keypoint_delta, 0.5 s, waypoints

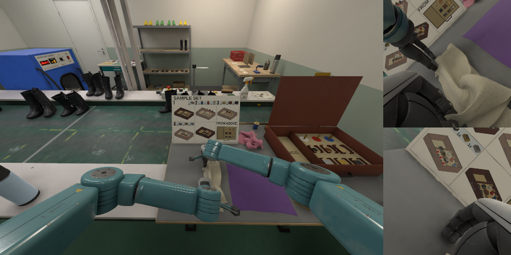R 69 562 444, 0 100 0, 0 0 100, 45, tips 15 17 124, 21 77 125, 4 77 125. L 57 558 254, 0 100 0, 0 0 -100, 0, tips 15 -42 123, 21 -56 125, 4 -56 124. Base. Head 0 37. Camera 581, 0 60 80, 100 0 0

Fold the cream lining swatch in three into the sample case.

R500505500500499495500499504t500500500i500500500m500500500 L500500500t501493497i500506497m500500499 B500500500 E500500
